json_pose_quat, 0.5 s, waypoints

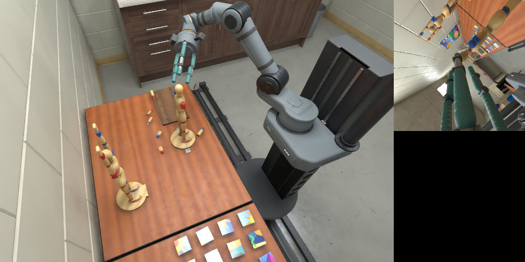R 469 -257 358, 47 85 -22, -12 -19 -98, 48. Base. Camera 668 411 920, -23 -56 -79, -93 37 0
{"arm": {"position": [0.469, -0.257, 0.358], "rotation": [0.605, -0.755, 0.201, -0.153], "gripper": 0.048}, "base": [0.000, 0.000, 0.000]}

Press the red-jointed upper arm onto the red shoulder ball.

{"arm": {"rotation": [0.606, -0.754, 0.201, -0.154]}, "base": [0.000, -0.020, 0.000]}
